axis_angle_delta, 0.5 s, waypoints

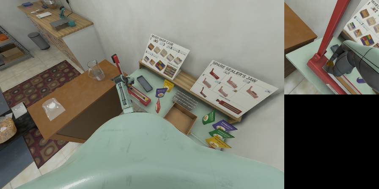R 698 58 850, 0 0 -100, 84 -55 0, 11, tips 20 35 149, 21 76 150, 8 53 77, -13 51 68. Camera 98 -8 1644, 51 -6 -86, -12 -99 0

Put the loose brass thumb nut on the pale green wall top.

position: -0.2 -0.1 1.1; rotation: 0.01 0.03 1.00 1.0; gripper: 0.0; thumb: 0.1 1.1 -0.3; index: 0.2 -0.9 -0.2; middle: 0.0 0.0 0.0; ring: 0.0 0.0 0.0
